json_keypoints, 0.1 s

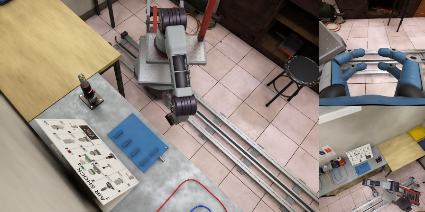R 455 205 421, -63 62 -47, 70 71 0, 26, tips 18 -21 130, 18 21 131, -18 21 131, -18 -21 130. Base. Camera 1178 -112 1907, -43 5 -90, 0 100 6
{"arm": {"points": [529.6, 130.2, 477.5, 438.3, 188.1, 420.6, 470.9, 221.0, 420.7], "thumb": [18.4, -21.3, 130.5], "index": [18.4, 21.0, 130.8], "middle": [-18.4, 21.0, 130.5], "ring": [-18.4, -21.1, 130.4]}, "base": [0.0, 0.0, 0.000]}

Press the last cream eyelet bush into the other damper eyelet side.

{"arm": {"points": [529.2, 130.0, 458.4, 437.9, 187.9, 401.4, 470.4, 220.8, 401.5], "thumb": [18.4, -20.7, 130.4], "index": [18.4, 20.5, 130.7], "middle": [-18.4, 20.5, 130.4], "ring": [-18.4, -20.7, 130.6]}, "base": [0.1, 0.1, 0.000]}
